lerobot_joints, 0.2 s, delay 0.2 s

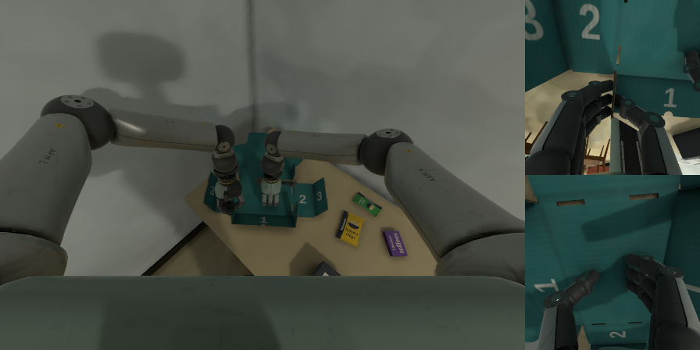R joints 69 10 -104 71 -67 -14 -27, 506 -33 20, 0 0 -100, -100 5 0, 40, tips 0 -30 145, 23 28 146, 0 28 146, -23 28 146. L joints 82 22 -117 92 -66 5 -113, 429 117 73, -23 1 -97, -4 -100 0, 0, tips 0 9 145, 23 -6 146, 0 -6 147, -23 -6 146. Torso joints 821. Base. Head 0 57. Camera 122 0 774, 54 0 -84, 0 -100 0
{"right_j1.pos": 68.9, "right_j2.pos": 9.8, "right_j3.pos": -103.6, "right_j4.pos": 70.8, "right_j5.pos": -67.0, "right_j6.pos": -14.1, "right_j7.pos": -26.7, "right_grip.pos": 31, "right_thumb_x.pos": 0.0, "right_thumb_y.pos": -29.5, "right_thumb_z.pos": 144.9, "right_index_x.pos": 23.0, "right_index_y.pos": 27.7, "right_index_z.pos": 146.5, "right_middle_x.pos": 0.0, "right_middle_y.pos": 27.7, "right_middle_z.pos": 146.4, "right_ring_x.pos": -23.0, "right_ring_y.pos": 27.7, "right_ring_z.pos": 146.3, "left_j1.pos": 82.4, "left_j2.pos": 21.5, "left_j3.pos": -116.8, "left_j4.pos": 91.7, "left_j5.pos": -65.6, "left_j6.pos": 4.6, "left_j7.pos": -112.7, "left_grip.pos": 0, "left_thumb_x.pos": 0.0, "left_thumb_y.pos": 8.7, "left_thumb_z.pos": 144.6, "left_index_x.pos": 23.0, "left_index_y.pos": -6.1, "left_index_z.pos": 146.0, "left_middle_x.pos": 0.0, "left_middle_y.pos": -6.0, "left_middle_z.pos": 146.7, "left_ring_x.pos": -23.0, "left_ring_y.pos": -6.1, "left_ring_z.pos": 146.0, "t1.pos": 820.7, "forward.pos": 0.0, "left.pos": 0.0, "turn_left.pos": 0.0, "pan.pos": 0.0, "tilt.pos": 57.0}

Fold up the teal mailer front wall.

{"right_j1.pos": 68.3, "right_j2.pos": 9.6, "right_j3.pos": -104.1, "right_j4.pos": 69.7, "right_j5.pos": -66.0, "right_j6.pos": -13.8, "right_j7.pos": -27.9, "right_grip.pos": 33, "right_thumb_x.pos": 0.0, "right_thumb_y.pos": -32.5, "right_thumb_z.pos": 145.9, "right_index_x.pos": 23.0, "right_index_y.pos": 28.7, "right_index_z.pos": 146.6, "right_middle_x.pos": 0.0, "right_middle_y.pos": 27.2, "right_middle_z.pos": 146.5, "right_ring_x.pos": -23.0, "right_ring_y.pos": 27.9, "right_ring_z.pos": 146.8, "left_j1.pos": 80.8, "left_j2.pos": 14.2, "left_j3.pos": -118.8, "left_j4.pos": 73.3, "left_j5.pos": -67.3, "left_j6.pos": 15.9, "left_j7.pos": -122.5, "left_grip.pos": 0, "left_thumb_x.pos": 0.0, "left_thumb_y.pos": -13.5, "left_thumb_z.pos": 132.0, "left_index_x.pos": 23.0, "left_index_y.pos": 5.9, "left_index_z.pos": 141.0, "left_middle_x.pos": 0.0, "left_middle_y.pos": 6.7, "left_middle_z.pos": 141.0, "left_ring_x.pos": -23.0, "left_ring_y.pos": 3.7, "left_ring_z.pos": 140.9, "t1.pos": 819.5, "forward.pos": 0.2, "left.pos": 0.0, "turn_left.pos": 0.0, "pan.pos": 0.0, "tilt.pos": 57.0}
